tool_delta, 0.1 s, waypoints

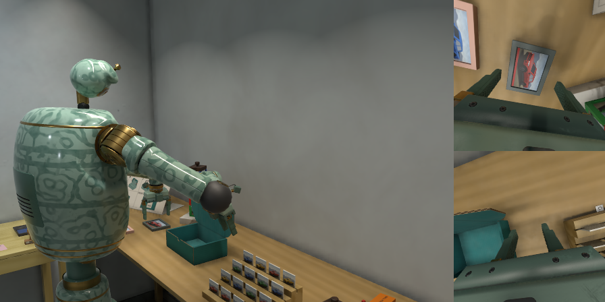R 3 547 1460, 33 92 21, 55 0 -84, 50. L -346 641 1916, -2 100 0, 84 1 55, 110. Base. Camera 1459, 0 17 99, 100 1 0

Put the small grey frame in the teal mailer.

R499500500500501501500 L501500537500500500500 B500500500
